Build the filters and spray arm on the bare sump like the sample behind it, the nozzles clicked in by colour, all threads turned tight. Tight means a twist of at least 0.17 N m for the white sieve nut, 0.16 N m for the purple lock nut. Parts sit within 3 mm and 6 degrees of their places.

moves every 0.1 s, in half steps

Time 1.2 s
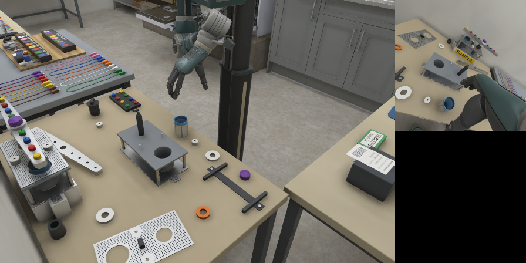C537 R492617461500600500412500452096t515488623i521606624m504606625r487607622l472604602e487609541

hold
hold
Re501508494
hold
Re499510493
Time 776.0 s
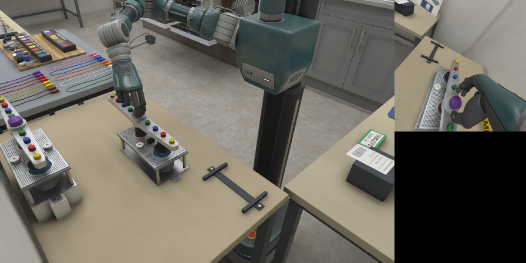C537 R452618440500600501547500412042t515518624i524575625m506575625r490541566l478539559e450566540

R502500499499390498500
R503500498499386498500
R503500498499384498500e483504398
R503498500498382501500
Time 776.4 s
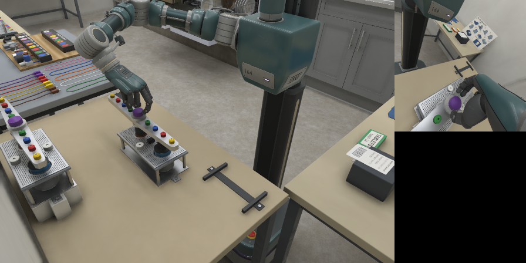C537 R452618439501600500596499472042t515518624i524575625m506575625r490541566l478539559e445568521

R503498500498382501500e497494397
R503506500501398502500
R502518499501428502500
R503522500501458502500
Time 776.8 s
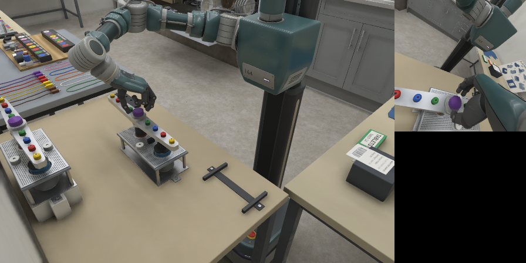C537 R452619439501600500591499540042t515518624i524575625m506575625r490541566l478539559e445568504

R501512502501482502500
hold
hold
R503500500501504502500t500503500i500497500m500497500
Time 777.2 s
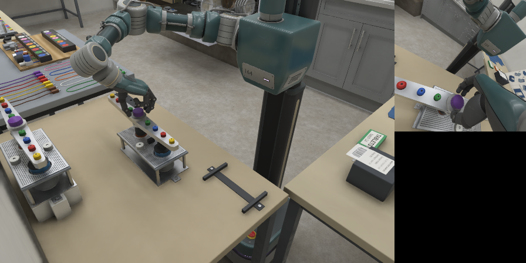C537 R452621439501600500588499548042t515518624i524575625m506575625r490541566l478539559e445569503

R503500500501506502500t500508500i500495500m500495500
R503500500500510500500t500505500i500495500m500495500
R503498500500520500500t500504500i500495500m500495500
R503498500500554500500t500503500i500495500m500495500e497500538
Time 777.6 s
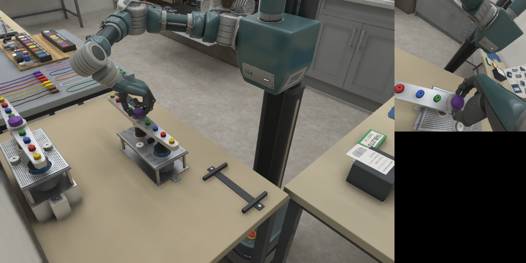C537 R452621439500600500592500540031t515524624i524570625m506570625r490541566l478539559e445569504

R503500500501588502500m500495500
R502500503500606503500t500502499i499498499m500499499e500502590
R502498503498612501500t502507498i499497499m500497498r500500498l501500499e507496602
R503498500498612501500t502511497i499495498m500494497r500500497l501500497
